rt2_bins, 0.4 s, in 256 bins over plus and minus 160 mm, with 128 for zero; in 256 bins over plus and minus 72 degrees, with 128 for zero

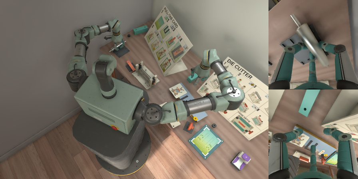R 498 -366 130, 0 0 -100, -51 -86 0, 66, tips 0 -41 146, 36 21 147, -35 20 147. L 607 322 21, 0 0 -100, 40 92 0, 27, tips 0 26 147, 15 -13 145, -14 -13 145. Base. Camera -246 -273 1110, 43 23 -87, 45 -89 -1

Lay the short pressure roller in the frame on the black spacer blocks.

0 128 128 128 128 128 128 136 128 128 128 128 128 128 128 128 128 128 128 159 128 128 128 235 128 128 128 129 128 129 128 128 128 128 128 128
